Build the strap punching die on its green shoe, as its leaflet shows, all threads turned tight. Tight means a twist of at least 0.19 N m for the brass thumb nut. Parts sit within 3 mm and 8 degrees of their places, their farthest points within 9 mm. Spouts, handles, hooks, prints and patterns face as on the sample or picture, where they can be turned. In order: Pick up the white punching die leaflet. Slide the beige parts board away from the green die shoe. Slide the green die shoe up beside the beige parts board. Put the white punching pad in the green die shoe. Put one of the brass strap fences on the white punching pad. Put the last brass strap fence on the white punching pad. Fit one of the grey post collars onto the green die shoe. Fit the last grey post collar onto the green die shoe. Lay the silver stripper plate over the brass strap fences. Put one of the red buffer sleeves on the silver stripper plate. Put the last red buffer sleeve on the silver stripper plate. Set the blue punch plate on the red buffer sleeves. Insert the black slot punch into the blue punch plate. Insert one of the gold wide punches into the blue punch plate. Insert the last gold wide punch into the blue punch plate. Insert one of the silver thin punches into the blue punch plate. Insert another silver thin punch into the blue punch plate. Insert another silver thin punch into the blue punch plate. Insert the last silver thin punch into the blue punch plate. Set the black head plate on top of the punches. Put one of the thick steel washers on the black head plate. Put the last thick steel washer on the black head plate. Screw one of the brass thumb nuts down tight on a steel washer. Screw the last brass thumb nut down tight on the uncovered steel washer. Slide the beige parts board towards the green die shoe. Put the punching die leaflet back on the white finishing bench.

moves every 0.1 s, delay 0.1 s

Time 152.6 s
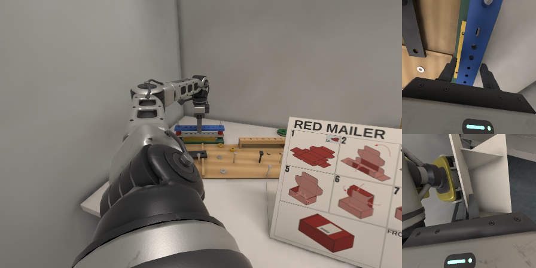C529 R558559215445582519583550526002e577504134 L499583414499600501499499600054e465529350 E574529

L502470498
L507469494500501500500
L514478490500504500500
L517487488500510500500
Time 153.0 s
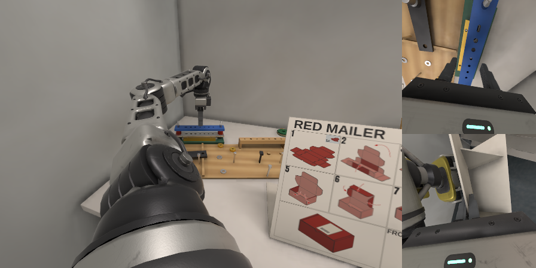C529 R558559215445582519583550526002e577504134 L501572413499600501500499600054e466529350 E574529

L516494488500516500500
L516499488500519500500
L518501487499520500475
L520502485499520500500
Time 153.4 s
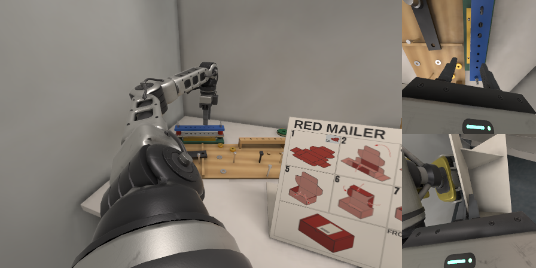C529 R558559215445582519583550526002e577504134 L508570407499600501524499597054e466528350 E574529

L522503483500519500500
L523504483500519500500
L524505483500519500500
L524505483500519500500
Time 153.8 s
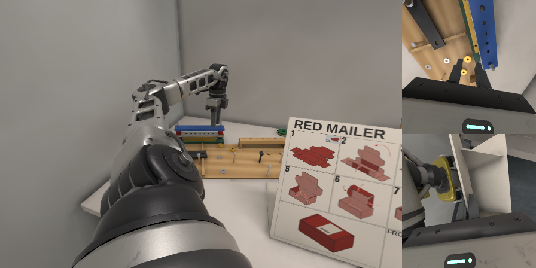C529 R558559215445582519583550526002e577504134 L518571400499600501551500586029e467529351 E574529

L523504482499519500500
L523504482499519500500
L524505483500519500500
L524505483500520500500
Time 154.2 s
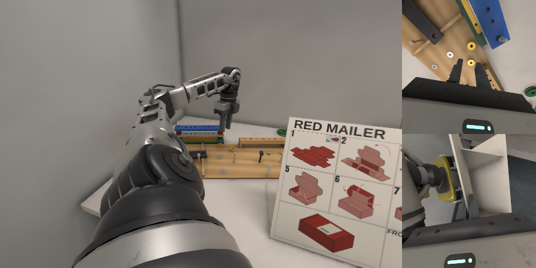C529 R558559215445582519583550526002e577504134 L528573393499600501573500568029e470533352 E574529

L523505483499520500500
L523504483500519499500
L524504482500519499500
L524504482500519500500
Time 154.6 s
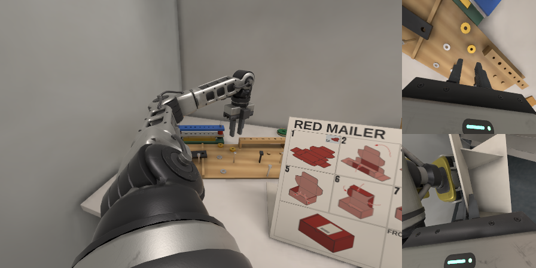C529 R558559215445582519583550526002e577504134 L539575386500600501590500544029e476538353 E574529

L524505483500519500500
L522505484500519500500e517509501
L521504484499519500500e518506501
L520504485499519500500
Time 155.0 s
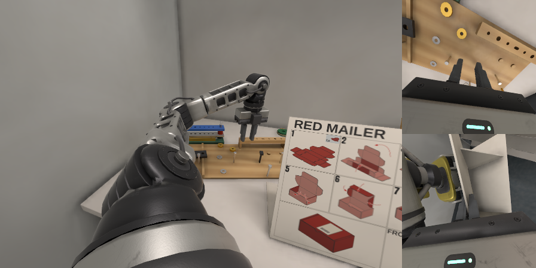C529 R558559215445582519583550526002e577504134 L549577378500600501599500517029e483542354 E574529

L518504486500519500500
L516505488500518500500
L515505489500516500500
L514508490500510500500
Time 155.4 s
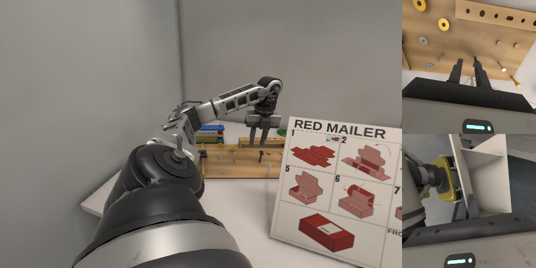C529 R558559215445582519583550526002e577504134 L556579373499600500599501489029e490545354 E574529

L513511491
L508509494
hold
hold
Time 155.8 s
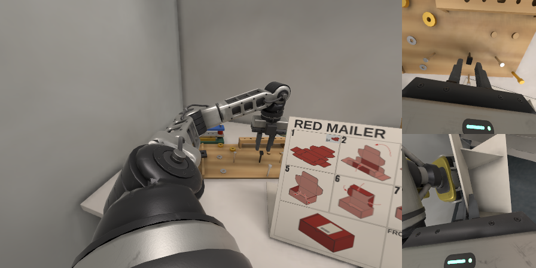C529 R558559215445582519583550526002e577504134 L561582370499600500599501484029e494547353 E574529

hold
hold
L500505501500499499500
L500510502499498499500
L500511501
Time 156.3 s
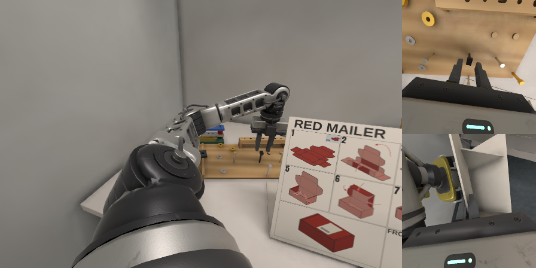C529 R558559215445582519583550526002e577504134 L561584370500600500599500485029e493547353 E574529

L500510500
hold
L500502500
hold
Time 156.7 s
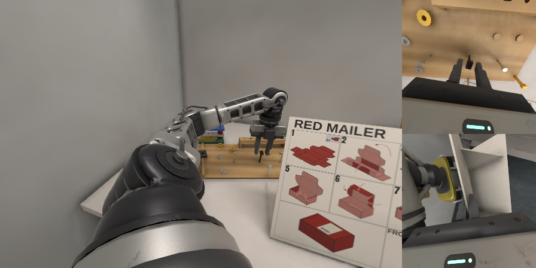C529 R558559215445582519583550526002e577504134 L561587370500600500599500485029e493548353 E574529

L500500500500500500471
hold
hold
hold
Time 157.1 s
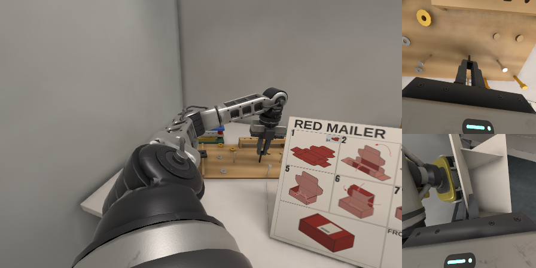C529 R558559215445582519583550526002e577504134 L561587370500600500599500485012e493548353 E574529

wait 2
L493491504
L486482508500501500500
L480482511500508500500
L478487513500515500500
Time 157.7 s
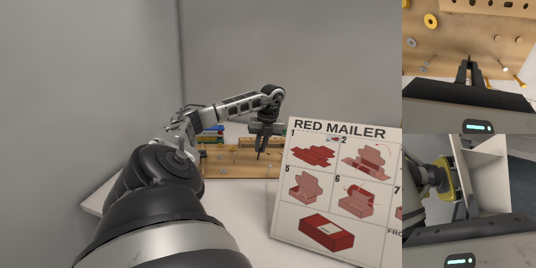C529 R558559215445582519583550526002e577504134 L558583372500600500599500485012e490546353 E574529

L473490516500518500500
L469490518500519500500
L466490519500519500500
L464490520500519500500
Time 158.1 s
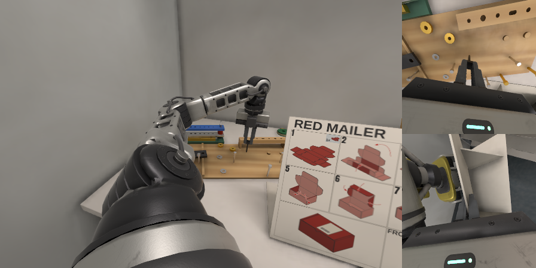C529 R558559215445582519583550526002e577504134 L547578378500600500592500461012e481541354 E574529

L463491521500519500500
L463491521500519500500
L463491521500519500500
L463490521500519500500
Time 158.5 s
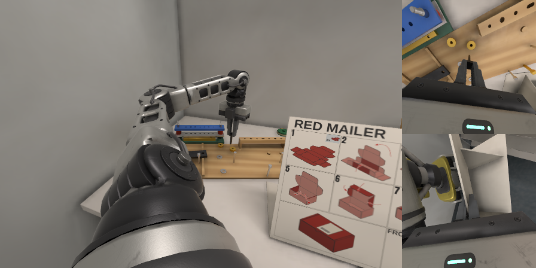C529 R558559215445582519583550526002e577504134 L531574387500600500578499437012e469532352 E574529

L463490521500519500500
L464491521501519500500
L463491521501519501500
L463491521500519501500
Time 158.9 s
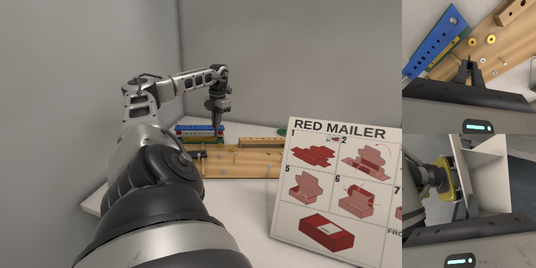C529 R558559215445582519583550526002e577504134 L515570396501600500557500418012e461524348 E574529

L464490521500519500500
L464491521500519500500
L464491520500519500500
L467492518500519500500
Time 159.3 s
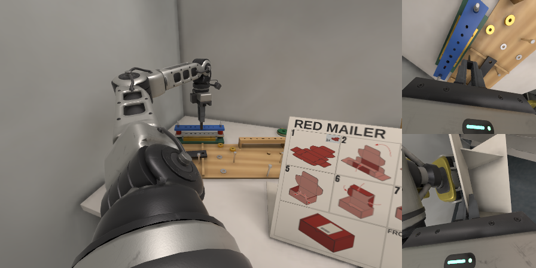C529 R558559215445582519583550526002e577504134 L499566404500600500532500405012e458521346 E574529

L472494516501519500500
L476497514500518501500
L479501512500511501500
L484505509
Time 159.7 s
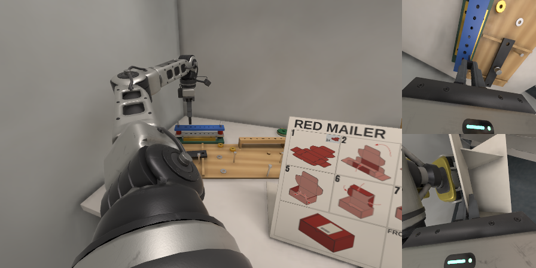C529 R558559215445582519583550526002e577504134 L486564411500600500506500400012e458521346 E574529

L490503506501501500500
L497501502
hold
hold
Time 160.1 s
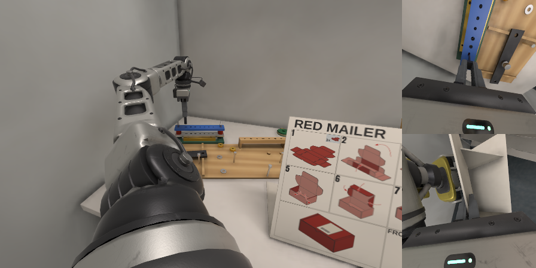C529 R558559215445582519583550526002e577504134 L482565414500600500502500400012e459521346 E574529

L500506500
L500511500499500501500
L500511500
L500509500
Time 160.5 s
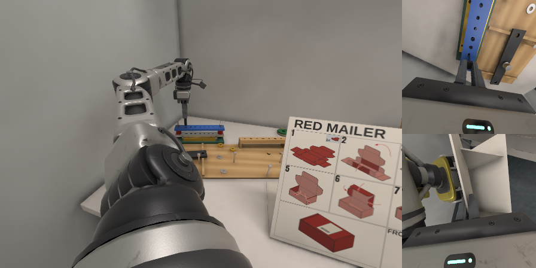C529 R558559215445582519583550526002e577504134 L482567414499600500502500400012e458522346 E574529

L500511500
L500514500
L500517500
L500517500
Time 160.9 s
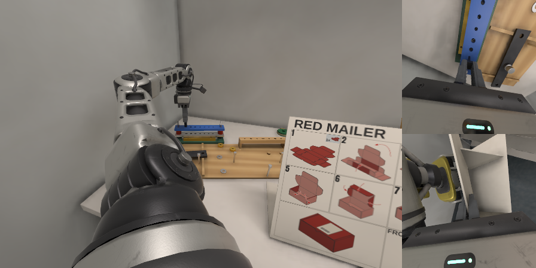C529 R558559215445582519583550526002e577504134 L482573414499600499502499400012e458522346 E574529

L500515500
L500510500
L500505500
hold
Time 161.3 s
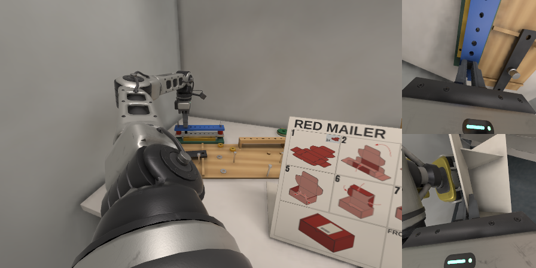C529 R558559215445582519583550526002e577504134 L482579414499600499502499400012e458523346 E574529

hold
L500500500500500500513
hold
hold
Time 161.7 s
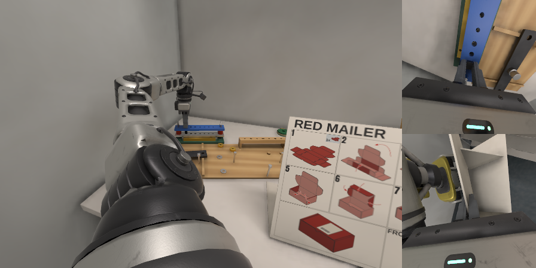C529 R558559215445582519583550526002e577504134 L482579414499600500502500400025e458523346 E574529

hold
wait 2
L501485499
L505470496e499498499
L519470486
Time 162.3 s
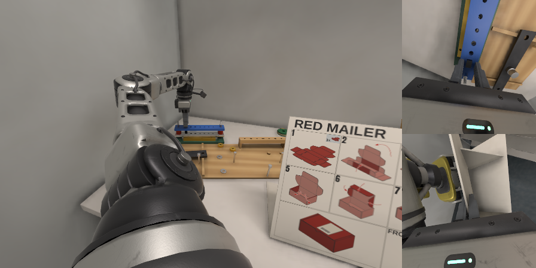C529 R558559215445582519583550526002e577504134 L482575413499600500502500400025e458523346 E574529

L535480477500500500506
L543492471
L545501468
L546505468
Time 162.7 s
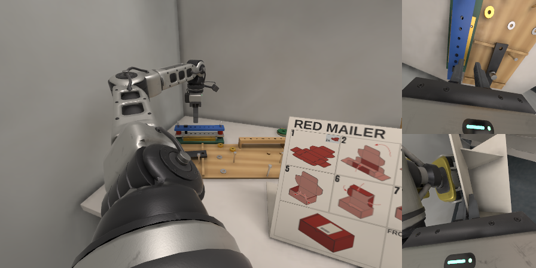C529 R558559215445582519583550526002e577504134 L497568404499600500502500400025e456521345 E574529

L546506468
L546507468
L546507468
L546507468499501499500
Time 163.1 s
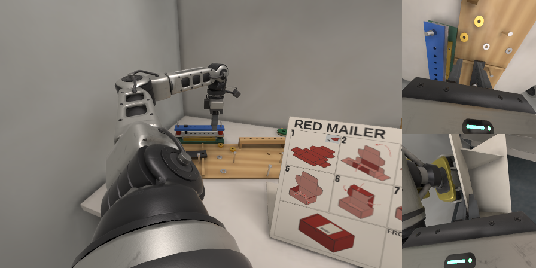C529 R558559215445582519583550526002e577504134 L517570390499600500502500400031e459523347 E574529

L546506468
L546506468
L546507468
L546507468e539527508
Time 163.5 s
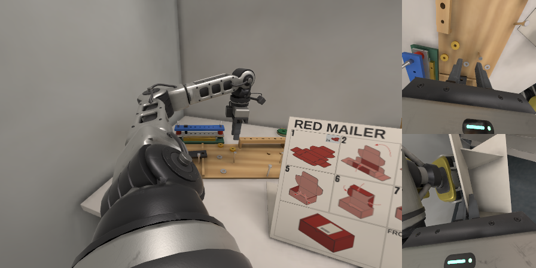C529 R558559215445582519583550526002e577504134 L537573377499600499501499400031e470532352 E574529

L546506468e542525504
L546505468
L546507468
L546508469e542508496
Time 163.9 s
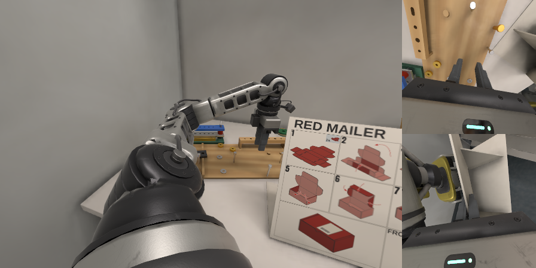C529 R558559215445582519583550526002e577504134 L557576363500600499501499400031e488544354 E574529

L544509470e539499495
L534510477e526495496
L522512484e518501496
L510508493500500499500e507503498
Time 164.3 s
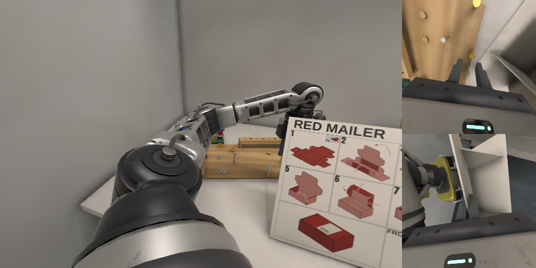C529 R558559215445582519583550526002e577504134 L574580352499600499501499400031e504545352 E574529

L503504498
hold
hold
L500506501
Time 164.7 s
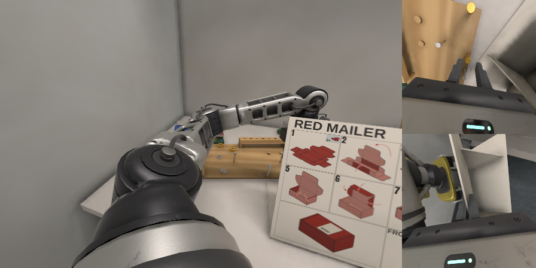C529 R558559215445582519583550526002e577504134 L576581351500600499501499400031e506546352 E574529

L500511502501500500500
L499513502
L500511501
L500506500
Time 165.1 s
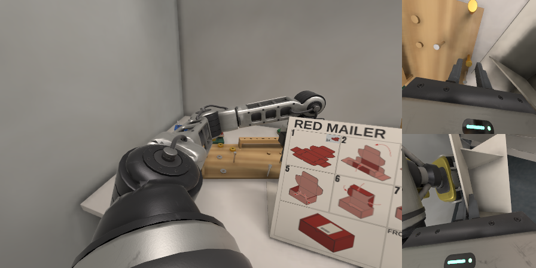C529 R558559215445582519583550526002e577504134 L576586351500600500501500400031e505547352 E574529

L500502500
hold
L500500500500500500469
hold
hold
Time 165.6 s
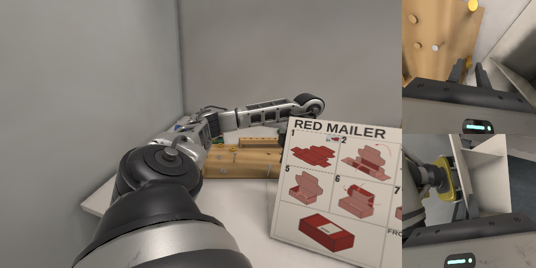C529 R558559215445582519583550526002e577504134 L576587351500600500501500400031e505547352 E574529

hold
hold
hold
L493490505
L484482512
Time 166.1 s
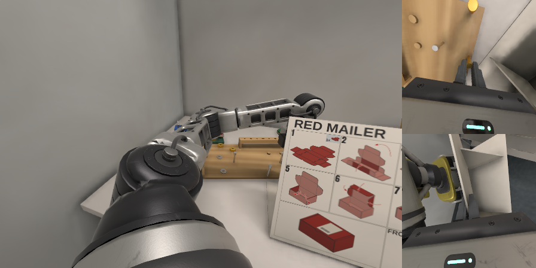C529 R558559215445582519583550526002e577504134 L576587351500600500501500400013e505547352 E574529

L473480520500502500500
L464484526500503500500
L459487530499503500500
L458489530499503500500
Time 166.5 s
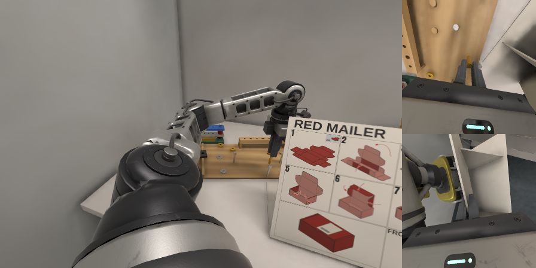C529 R558559215445582519583550526002e577504134 L563579361500600500498500400013e495543354 E574529

L459490530500503501500
L459491531500503501500
L459491531500503500500
L458490531500503500500
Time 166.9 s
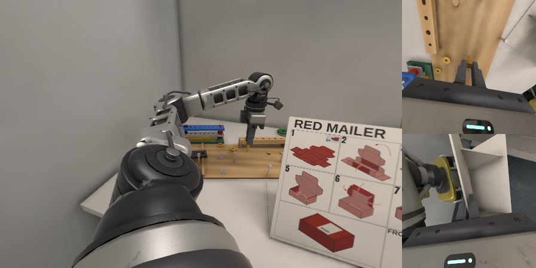C529 R558559215445581519583550526002e577504134 L545575374500600499494499400013e480538354 E574529

L459490530500503500500
L459490530501503500500
L459491530
L458491531500502501500
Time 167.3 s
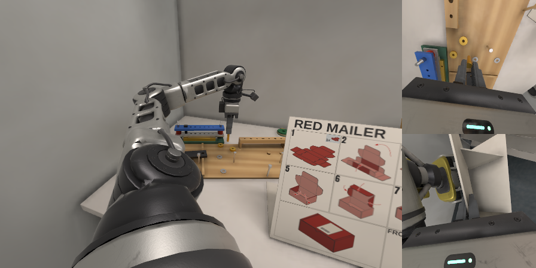C529 R558559215445582519583550526002e577504134 L527570386500600500489500401013e467532351 E574529

L459490531500503500500
L459490531500503500500
L458490530500503500500
L458491530500503501500
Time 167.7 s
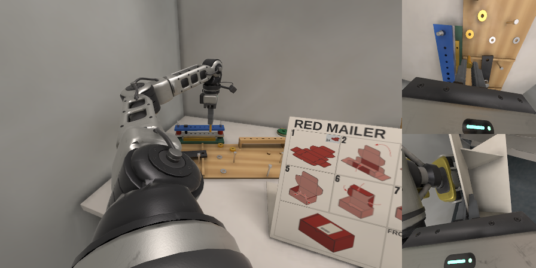C529 R558559215445582519583550526002e577504134 L509566399500600499485499401013e461528349 E574529

L459491531501503501500
L462493529501504500500
L470500522
L480505515
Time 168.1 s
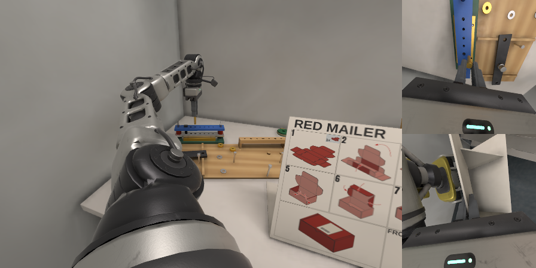C529 R558559215445582519583550526002e577504134 L492563411501600500481500402013e461528349 E574529

L491505508500500501500
hold
L500500500
hold
